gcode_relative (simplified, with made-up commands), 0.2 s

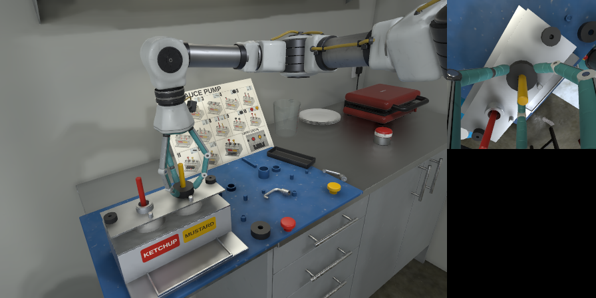R 488 -373 159, 0 0 -100, -59 81 0, 42, tips 0 -27 199, 25 13 199, -24 14 199. Base. Camera 381 203 525, 1 -90 -43, -100 2 -6

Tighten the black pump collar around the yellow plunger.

G91 G1 X0.0 Y0.4 Z1.3 A0.0 B0.0 C0.0 S27.5
M100 (thumb) 0.0 -9.3 3.8
M100 (index) 12.7 4.5 5.9
M100 (middle) -9.2 7.7 5.1
